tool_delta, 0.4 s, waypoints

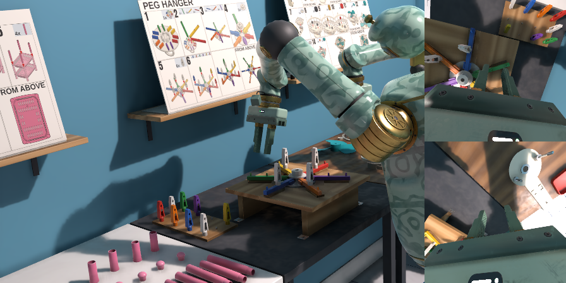R 434 419 1778, 0 100 1, 97 0 24, 40. L 107 416 1521, -22 95 -22, -72 0 70, 28. Base. Camera 610, -2 24 97, 100 9 0

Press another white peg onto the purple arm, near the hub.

R500500500500500500500 L620517602501475500500
